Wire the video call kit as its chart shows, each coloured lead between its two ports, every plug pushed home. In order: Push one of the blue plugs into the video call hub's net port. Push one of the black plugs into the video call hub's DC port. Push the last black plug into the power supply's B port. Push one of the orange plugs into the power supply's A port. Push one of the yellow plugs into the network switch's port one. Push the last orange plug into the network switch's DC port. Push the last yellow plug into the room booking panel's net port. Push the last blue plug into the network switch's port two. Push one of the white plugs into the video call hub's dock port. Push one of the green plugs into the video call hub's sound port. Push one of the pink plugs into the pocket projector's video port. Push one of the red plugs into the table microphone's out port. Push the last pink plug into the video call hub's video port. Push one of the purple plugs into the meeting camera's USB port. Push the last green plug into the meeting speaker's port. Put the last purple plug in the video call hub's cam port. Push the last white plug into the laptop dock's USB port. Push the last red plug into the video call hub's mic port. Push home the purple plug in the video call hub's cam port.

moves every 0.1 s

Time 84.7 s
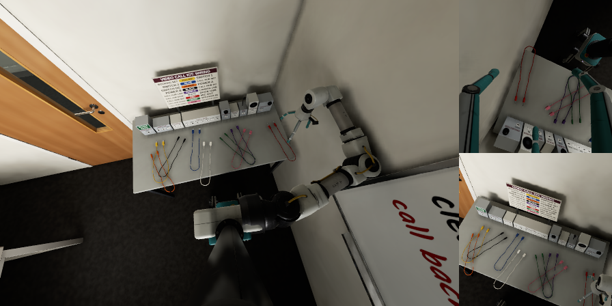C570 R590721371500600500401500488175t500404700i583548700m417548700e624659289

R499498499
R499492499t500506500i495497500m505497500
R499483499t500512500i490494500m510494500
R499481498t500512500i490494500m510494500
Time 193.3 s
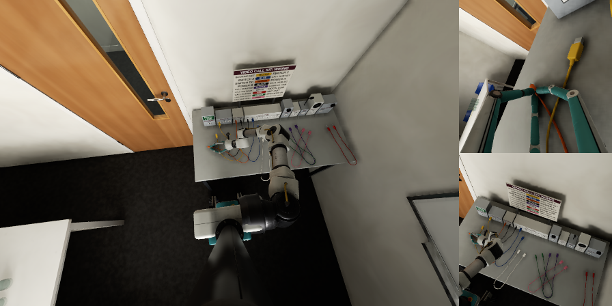C570 R455799373414550510549587494006t500491699i510503698m492503699e552685339

R500490499e496489504
R499483499
R499478499
R502475500500501500500
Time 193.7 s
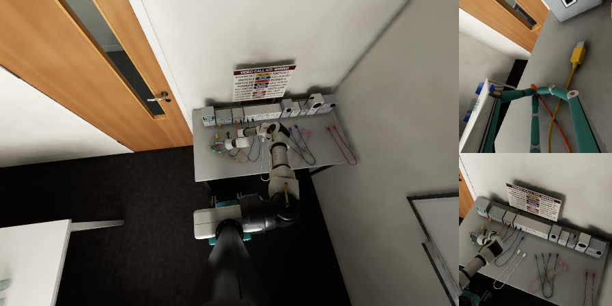C570 R455796373414550510549587494005t500492699i510504699m492504699e552681340

R507470505500502500500
R514469510500506500500
R520473515501512501500
R523480515501518501500
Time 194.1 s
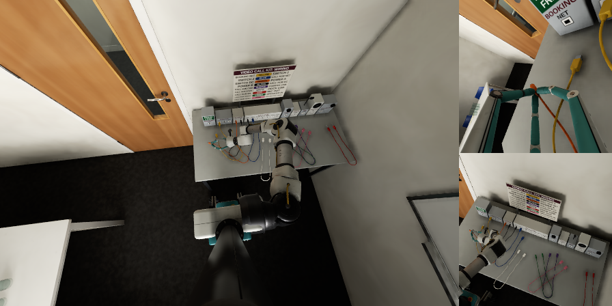C570 R458787376414550514549587492005t500492699i510504699m492504699e560673340

R522488514501521501500
R520493512501522501500
R516496510501522502500
R514498508501521502500
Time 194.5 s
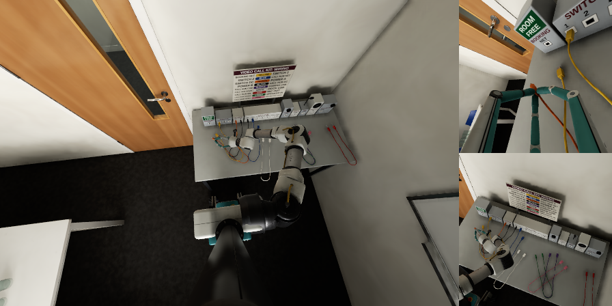C570 R465783382420549534545587482005t500492699i510504699m492504699e578681332

R512498507501518501500e542565447
R510497505501515501500e530556451
R509497504502513501500e518540464
R509498506502515501500e507521481
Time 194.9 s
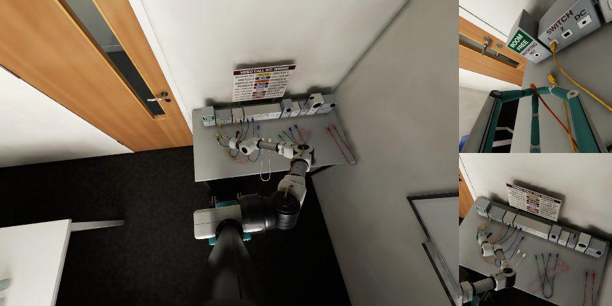C570 R470783386428548551539588472005t500492699i509504699m492504699e589700316

R511499508502519501500e500507495
R513500510502522500500e495504501
R513501510502524500500
R513502510501524500500
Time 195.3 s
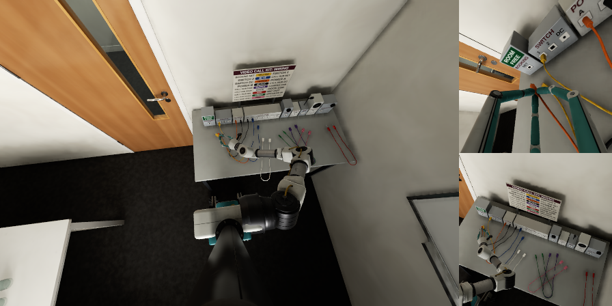C570 R474783390439546564532589467005t500492699i509504699m492504699e588702316

R513501509501524500500
R513501510501524500500
R513500511501524501500
R513501513501524501500
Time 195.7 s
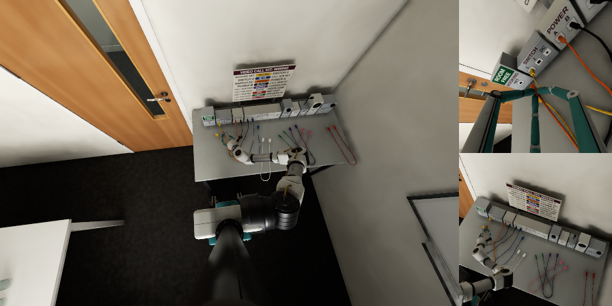C570 R480783395458546578522589460005t500492699i509504699m492504699e584706316

R515501516502524501500
R517504521501523500500
R521507529501521500500e478511503
R519511534501515500500e479507506
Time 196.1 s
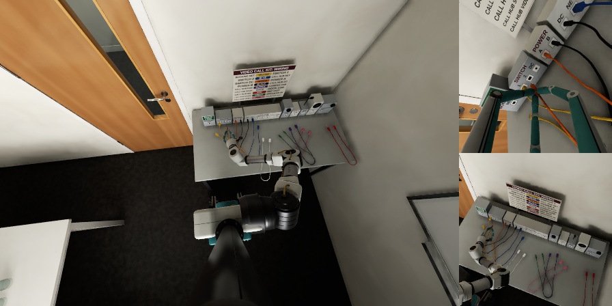C570 R488785403482544588509590457005t500492699i509504699m492504699e577712316

R514513535501509500500
R507513530
R503511523
R500507514
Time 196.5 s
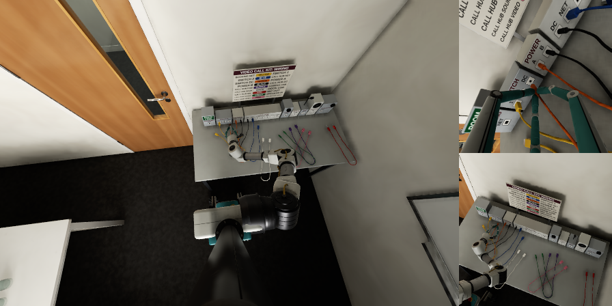C570 R493790414489543589505590457005t500492699i509504699m492504699e571713317

hold
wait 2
R499499499
hold
hold
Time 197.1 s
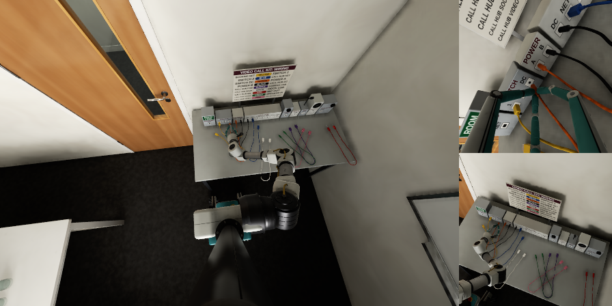C570 R493791416489544589505590457005t500492699i509504699m492504699e570713318

hold
R501497502499495500500
R503496506499492500500
R504496508499492499500
R501498507
